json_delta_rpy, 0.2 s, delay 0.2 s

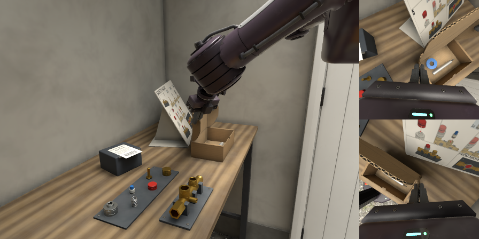R 565 -366 1009, 17 17 -97, 70 -72 0, 2. L 539 -139 1008, 43 -28 -86, -54 -84 1, 2. Base. Camera 142 680 1276, 48 -83 -28, -87 -49 -2

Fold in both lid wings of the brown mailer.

{"right": {"position": {"x": 0.4, "y": 6.4, "z": -0.8}, "rotation": {"roll": 0.3, "pitch": -0.1, "yaw": -3.3}, "grip": 0.00}, "left": {"position": {"x": -1.9, "y": 1.6, "z": 0.2}, "rotation": {"roll": 0.1, "pitch": 0.2, "yaw": 4.5}, "grip": 0.00}}
